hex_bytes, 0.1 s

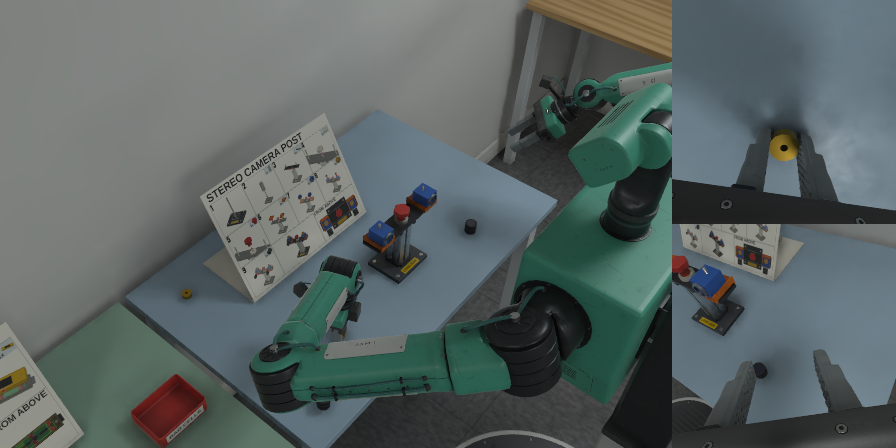R 441 1186 1457, -74 67 4, 6 0 100, 54. L 5 1428 1044, 0 100 0, 32 0 95, 24. Base. Camera 1444, 0 71 70, 100 0 0

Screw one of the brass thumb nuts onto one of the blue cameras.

8008008008008008008318017FA7E5800800800FFF800800800
